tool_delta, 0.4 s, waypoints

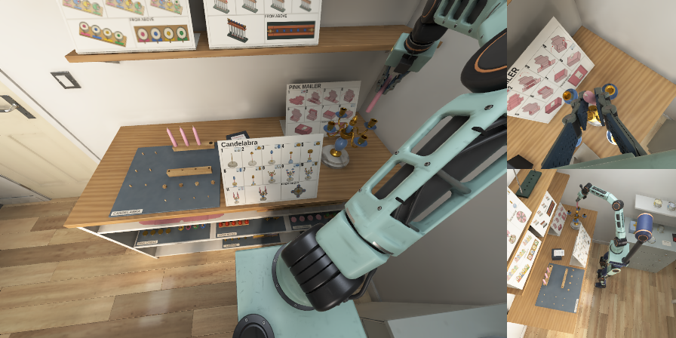R 495 324 634, 22 88 41, 85 3 -52, 15. Base. Head -7 53. Camera 716, 0 80 60, 100 0 0

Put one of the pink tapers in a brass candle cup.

R510546529496500506493
